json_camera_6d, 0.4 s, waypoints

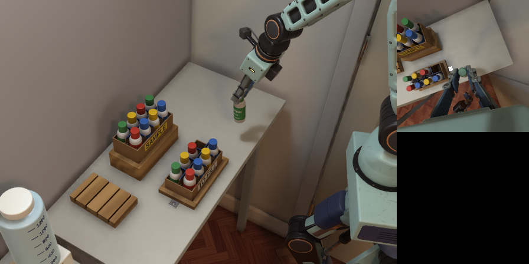R 116 -105 1406, -28 49 83, 60 -58 55, 22. Camera 1153, 3 -68 -74
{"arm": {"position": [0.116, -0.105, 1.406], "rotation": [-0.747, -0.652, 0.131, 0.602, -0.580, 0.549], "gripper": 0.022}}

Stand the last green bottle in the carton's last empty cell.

{"arm": {"position": [0.090, -0.098, 1.387], "rotation": [-0.917, -0.374, -0.139, 0.194, -0.721, 0.665], "gripper": 0.017}}
